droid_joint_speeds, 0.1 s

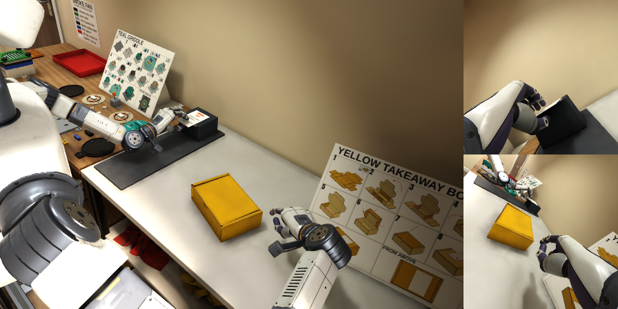R joints 35 50 -35 90 103 -58 -56, 568 -222 887, 13 32 -94, 37 86 34, 0, tips 33 78 94, 29 110 121, 5 40 64, -10 38 59, -22 38 55. L joints 36 65 -74 97 -60 -60 132, 619 409 887, 86 18 -47, -46 -10 -88, 20, tips 15 -29 124, 21 -64 125, 4 -63 125, -13 -64 122, -28 -66 109. Torso joints 683. Base. Camera 72 -609 1575, 50 64 -59, 81 -58 6

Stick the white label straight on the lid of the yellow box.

[0.00, 0.00, 0.00, 0.00, 0.00, 0.00, 0.00, 1.00, 0.000, 0.000, 0.000, 0.000, 0.000, 0.000, 0.000, 0.000, 0.000, 0.000, 0.000, 0.000, 0.000, 0.000, 0.000, 0.00, 0.00, 0.00, 0.00, 0.00, 0.00, 0.00, 0.86, 0.000, 0.000, 0.000, 0.000, 0.010, 0.000, 0.000, 0.012, 0.001, 0.000, 0.012, 0.000, 0.000, 0.000, 0.000, 0.000, 0.000, 0.000, 0.00]
